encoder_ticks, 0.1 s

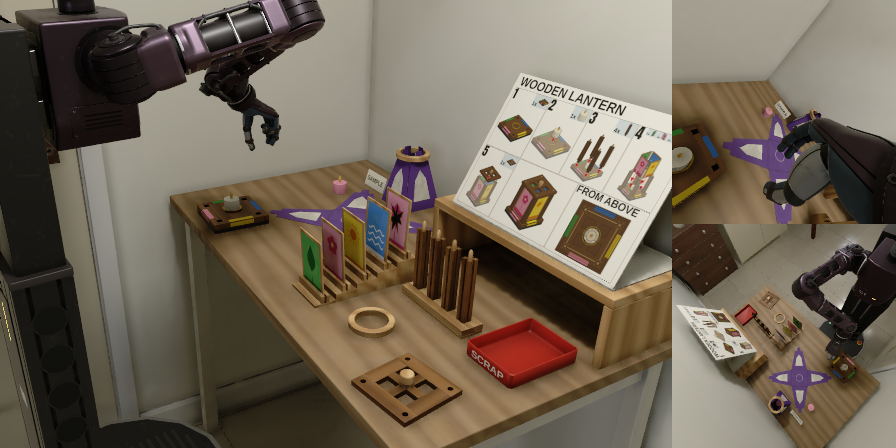R joints 106 12 -123 124 -133 71 -64, 428 37 1024, 3 -3 -100, 98 17 3, 39, tips 13 14 104, 20 66 105, 5 65 105, -8 34 55, -18 33 50. Torso joints 760. Base. Camera -301 -1254 1512, 53 73 -42, 81 -59 1
3258,2185,651,3461,535,2856,1319,39,13,14,104,20,66,105,5,65,105,-8,34,55,-18,33,50,760,0,0,2048

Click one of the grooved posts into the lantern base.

3271,2292,609,3498,495,2826,1292,41,13,12,104,20,66,105,5,65,105,-8,35,55,-18,33,51,760,0,0,2048
